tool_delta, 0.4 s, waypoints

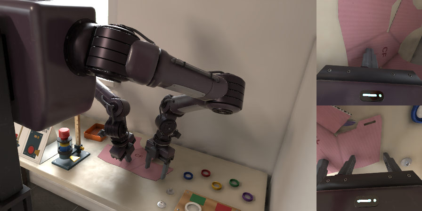R 42 617 825, -10 99 -3, 76 6 -65, 73. L -74 626 904, 22 89 39, 45 -45 78, 0. Base. Camera 641, 3 38 93, 100 -9 0

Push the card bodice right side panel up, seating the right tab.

R501501511500500500500 L501495507501500500501 B501500500
